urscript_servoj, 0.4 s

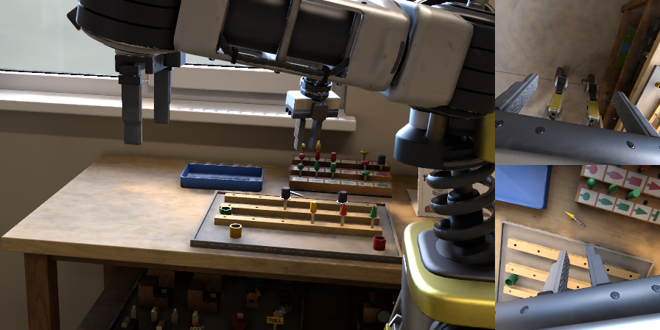R joints 47 115 -81 110 -95 49 -118, 233 -575 141, 11 -16 -98, -86 -51 -1, 26. L joints 101 27 -86 104 -79 96 -102, 398 64 314, 0 0 -100, 0 -100 0, 110. Torso joints 461. Base. Camera 148 847 502, 14 -95 -28, -99 -16 4
servoj([0.8202, 1.9990, -1.4197, 1.9260, -1.6656, 0.8505, -2.0561]) # right
rq_move(195) # right
servoj([1.7574, 0.4706, -1.4981, 1.8118, -1.3703, 1.6823, -1.7830]) # left
rq_move(0) # left
set_torso([0.461])
set_base([0.000, 0.000, 0.0000])

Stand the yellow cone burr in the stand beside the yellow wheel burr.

servoj([0.8297, 1.9168, -1.4034, 1.7486, -1.5638, 0.8535, -2.3473]) # right
set_base([0.000, 0.000, 0.0001])
